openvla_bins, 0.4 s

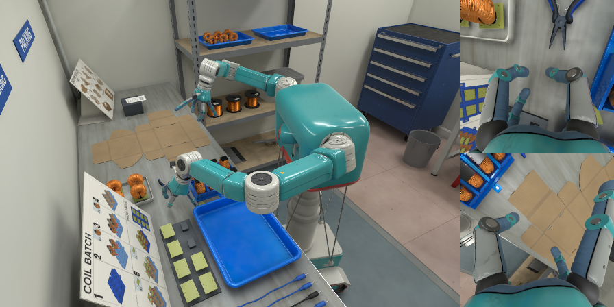R -155 -175 1276, -32 85 42, -41 -53 74, 75, tips 0 -44 123, 96 0 108, 0 44 123, -96 0 108. L -217 177 1082, -38 68 62, 25 -57 78, 39, tips 0 27 123, 26 0 123, 0 -26 123, -103 0 102. Base. Camera 1604, -2 -81 -58

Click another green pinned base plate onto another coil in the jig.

128 128 128 128 128 128 153 128 128 128 128 128 128 128 128 128 128 128 128 122 130 127 128 128 128 80 128 128 128 128 128 128 128 128 128 128 128 128 128 128 128
